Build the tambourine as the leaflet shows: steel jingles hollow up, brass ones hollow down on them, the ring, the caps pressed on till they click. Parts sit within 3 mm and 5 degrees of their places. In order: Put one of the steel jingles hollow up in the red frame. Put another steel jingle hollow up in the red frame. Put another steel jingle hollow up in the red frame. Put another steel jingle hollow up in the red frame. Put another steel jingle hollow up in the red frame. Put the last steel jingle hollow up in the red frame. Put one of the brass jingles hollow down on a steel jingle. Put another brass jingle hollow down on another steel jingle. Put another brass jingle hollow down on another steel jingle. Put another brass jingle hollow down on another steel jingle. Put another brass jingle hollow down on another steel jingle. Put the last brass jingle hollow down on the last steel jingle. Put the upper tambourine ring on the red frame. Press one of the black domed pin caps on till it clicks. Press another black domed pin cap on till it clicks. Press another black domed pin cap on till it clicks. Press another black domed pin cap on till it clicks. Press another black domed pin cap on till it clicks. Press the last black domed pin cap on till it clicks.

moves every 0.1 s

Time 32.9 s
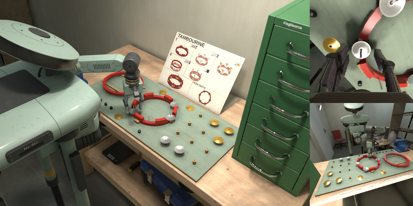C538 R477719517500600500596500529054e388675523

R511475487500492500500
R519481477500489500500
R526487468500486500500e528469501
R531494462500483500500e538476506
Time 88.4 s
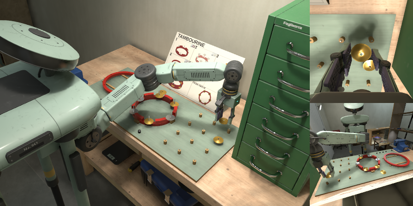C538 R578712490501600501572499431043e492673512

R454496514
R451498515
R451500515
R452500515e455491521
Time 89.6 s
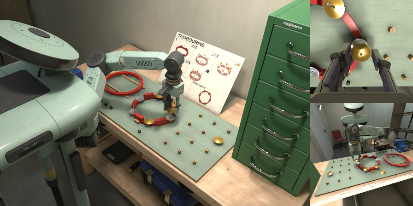C538 R522712506501600500572499431043e438672534

hold
R500500500
hold
hold
R500502500
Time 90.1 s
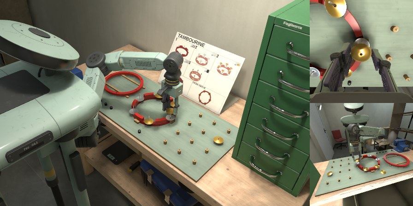C538 R521713507501600500572500431043e437673535

R500503500
R500506500
R500508500
R500511500
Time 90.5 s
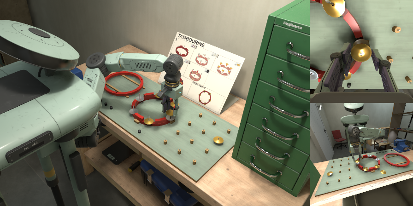C538 R521716506501600500572500431043e437674535

R500514500
R500514500
R500512500
R500508500
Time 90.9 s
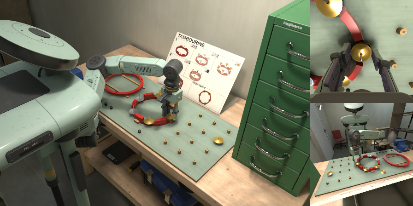C538 R521722507501600500572500431043e437677536

R500504500
R500502500
hold
hold
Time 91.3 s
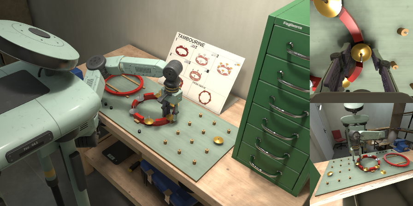C538 R521723507501600500572500431043e436678536

R500500500500500501511
hold
hold
hold
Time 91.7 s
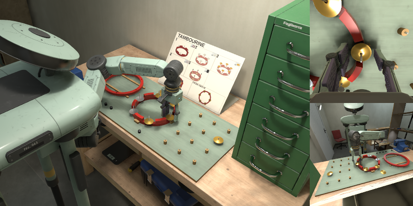C538 R521723507500600500572500431054e437677536

R500498500
R500491500
R501482499
R506476496
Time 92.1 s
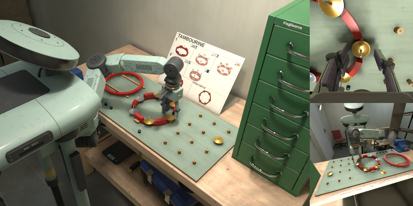C538 R521717506500600500572500431054e437675535

R512476491
R522482485
R531488478
R538494474
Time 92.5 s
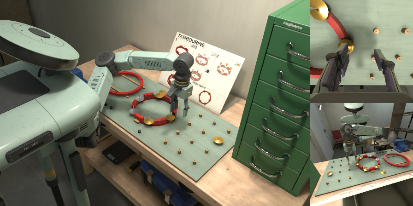C538 R532710499499600500572500431054e449670532

R542498472
R543501471
R542501471
R543500470
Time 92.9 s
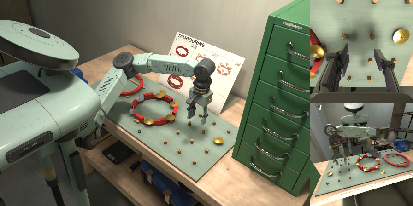C538 R552710486499600500572501431054e470667525

R542501472
R539504474
R535509476
R528516481
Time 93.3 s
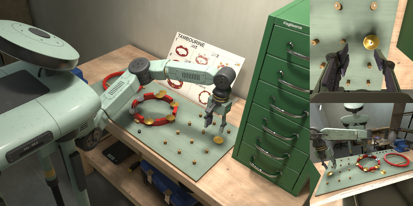C538 R568712475499600500572501431054e487668514

R520522487
R511524493
R504523498
R501518500
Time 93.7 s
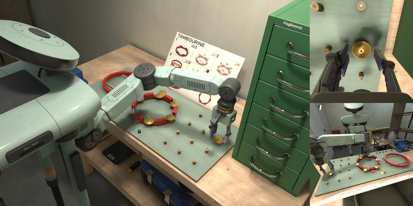C538 R573722472499600500572501431054e492673511

R500513501
R500507501
R500502500
hold
hold
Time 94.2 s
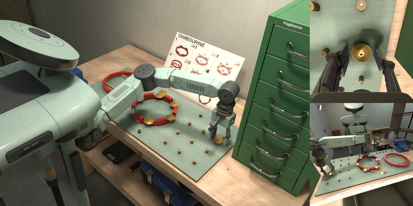C538 R573725472500600500572500431054e492674512

R500500500500500499486
hold
hold
hold
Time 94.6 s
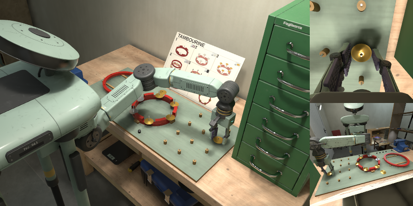C538 R573725472501600500572500431043e492674513

R500498500
R500490500
R498481501
R493475505
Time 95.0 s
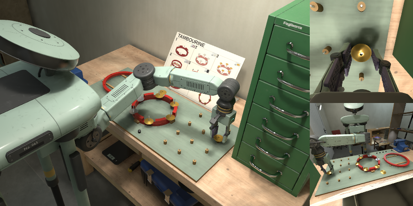C538 R572721472501600500572500431043e492672512

R487474511
R477480519
R469486525
R462492531
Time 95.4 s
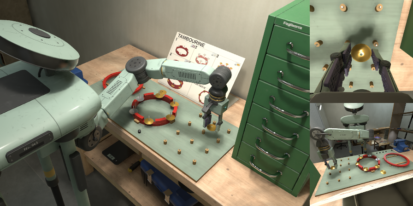C538 R563712480501600500572499431043e482668518

R460498533
R459500534
R457501535e454500520
R457500535
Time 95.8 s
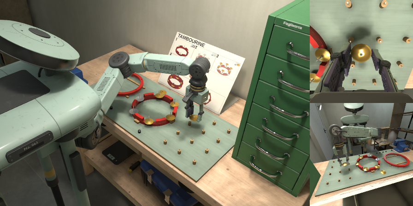C538 R544711495501600500572499431043e462668528

R457500534
R457501535
R456501535
R457500534
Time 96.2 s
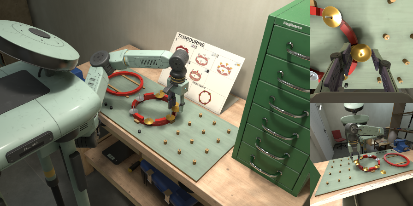C538 R525711510501600500572499431043e439671534

R458500534e451493498
R458500535e451489494
R458500535500500501500
R457500535
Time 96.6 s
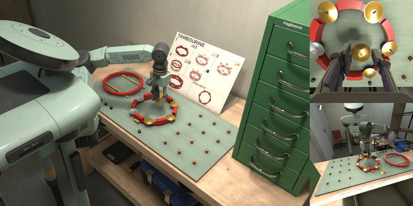C538 R506711525501600500572499431043e418671533

R458501534e457495488
R459500533e459491485
R461501531e465501488
R472505523
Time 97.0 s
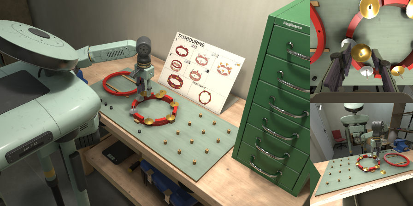C538 R487711539501600500572499431043e400671527

R483507515
R492505507
hold
hold
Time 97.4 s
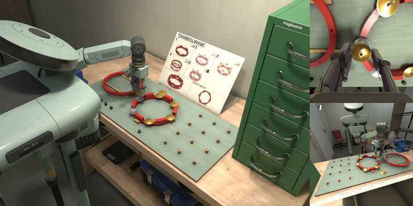C538 R483713543500600500572500431043e396673526

hold
R500501500
R500503500
R500506500
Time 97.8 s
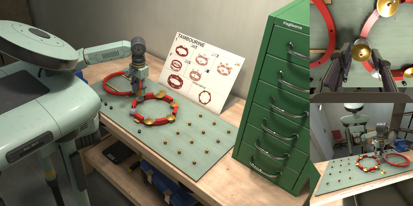C538 R483714543500600500572500431043e396673526

R500508500
R500511500
R500514500
R500514500
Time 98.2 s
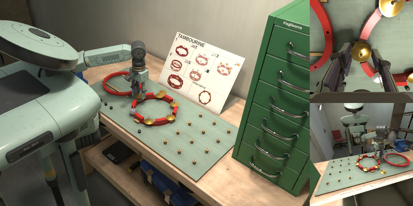C538 R483720543500600500572500431043e395676527

R500511500
R500508500
R500505500
hold
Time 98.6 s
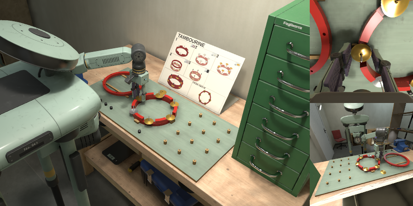C538 R483722543500600500572500431043e395678527

R500501500
hold
hold
R500501500500500500511
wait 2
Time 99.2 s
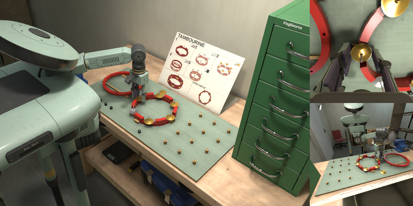C538 R483723543500600500572500431047e395678527

hold
hold
hold
R500494500500499500500
